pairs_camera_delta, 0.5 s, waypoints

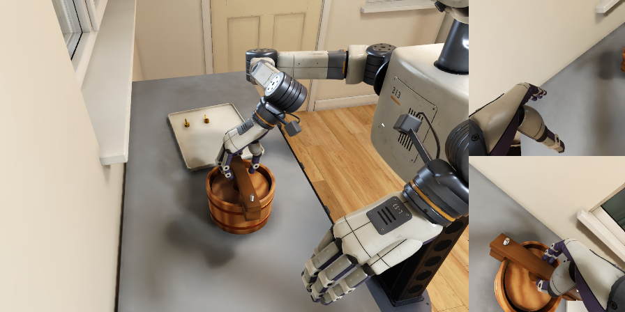R 15 37 831, 0 78 63, -97 15 -18, 41, tips 15 19 124, 24 74 125, 6 75 125, -10 41 62, -21 39 56. L 159 154 463, 1 78 63, 98 -14 16, 96, tips 15 12 123, 21 -106 124, 4 -106 125, -13 -107 122, -28 -104 102. Camera 694, 0 -78 -63

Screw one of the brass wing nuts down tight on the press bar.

R: position x=+0 y=-7 z=-6 grip=-1 thumb thumb_x=+0 thumb_y=+0 thumb_z=+0 index index_x=+0 index_y=+0 index_z=+0 middle middle_x=+0 middle_y=+0 middle_z=+0 ring ring_x=+0 ring_y=+0 ring_z=+3 little little_x=+0 little_y=+0 little_z=+3 | L: position x=+0 y=+0 z=+0
